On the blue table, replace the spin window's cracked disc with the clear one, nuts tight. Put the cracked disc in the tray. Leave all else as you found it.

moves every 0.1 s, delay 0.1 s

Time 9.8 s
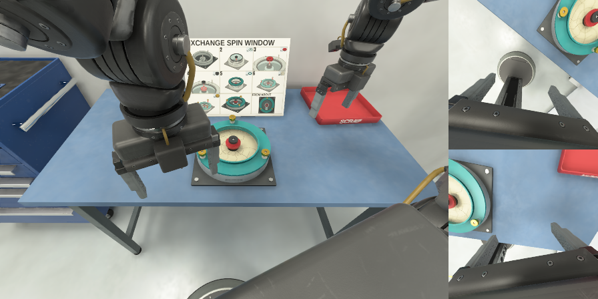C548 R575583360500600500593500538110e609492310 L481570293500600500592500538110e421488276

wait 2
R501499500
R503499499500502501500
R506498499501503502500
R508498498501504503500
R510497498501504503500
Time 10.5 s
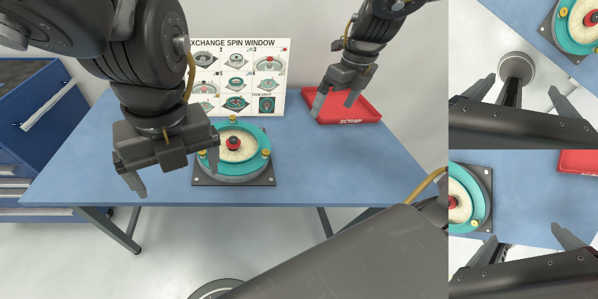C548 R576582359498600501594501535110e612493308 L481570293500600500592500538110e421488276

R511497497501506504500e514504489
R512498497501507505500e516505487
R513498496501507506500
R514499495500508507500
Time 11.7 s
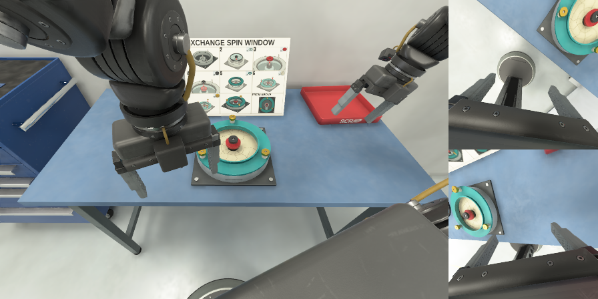C548 R588585354466594505594534505110e638515291 L481570293500600500592500538110e420488276

R487512496497504514500e518541497
R482512497497503515500e514545502
R476512499496501515500e511545506
R471510500496499514500e505543512
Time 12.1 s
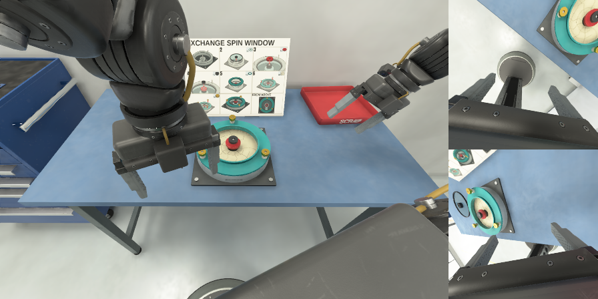C548 R582590352447585505585553499110e644532291 L481570293500600500592500538110e421488276

R465508501496497514500e502541516
R459504501496496514500e497539520
R455502501496494513500
R450500499496491511500e486534530
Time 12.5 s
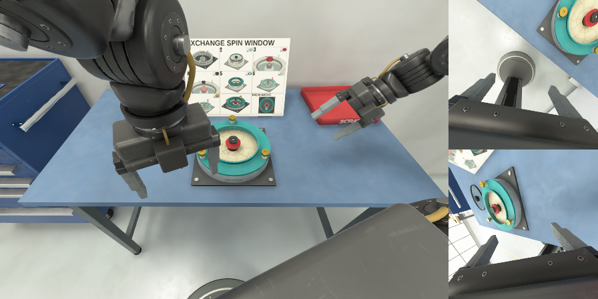C548 R568593353432573497573568499110e643548299 L481570293500600500592500538110e421488276

R446498498497489510500e482529536
R442495497497487509500e475522539
R442492494498486507500e472515542
R443488491499485505500e469506541
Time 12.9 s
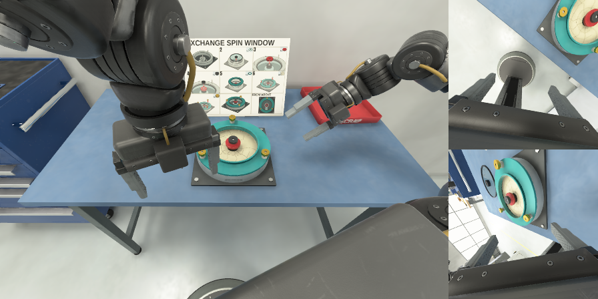C548 R546592352424563482563577506110e634558315 L481570293500600500592500538110e421488276

R445486489500484503500e465499542
R448484487501484500500e462491541
R451483486502484498500e460480537
R456483485503484496500e460472534
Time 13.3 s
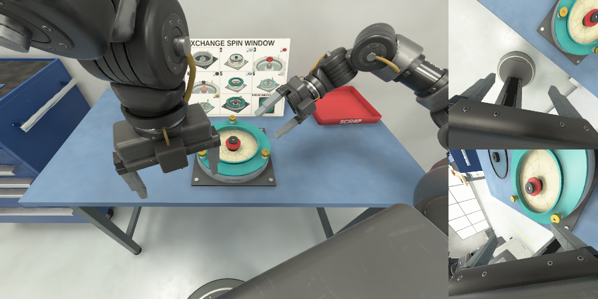C548 R524586347429561466558579520110e619554331 L481570293500600500592500538110e421488276

R461482484505485494500e459467529
R466482484506487492500e459463524
R472484485507488490500e461460519
R477484487508489489500e461454513
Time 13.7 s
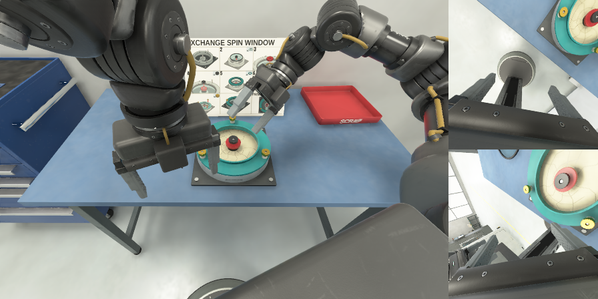C548 R509579341443570457560571537110e602539341 L481570293500600500592500538110e421488276

R481486489509491489500e463453507
R485486491509493488500e466452501
R490487493510494488500e468451496
R494487496510496488500e470451491
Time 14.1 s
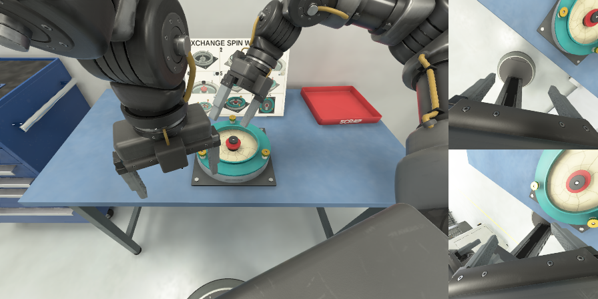C548 R501573337461583461565555552110e588520343 L481570293500600500592500538110e421488276

R497487498511497488500e473453487
R499487499511498488500e474456484
R501487501511499489500e476459481
R503486503510501489500e479461479
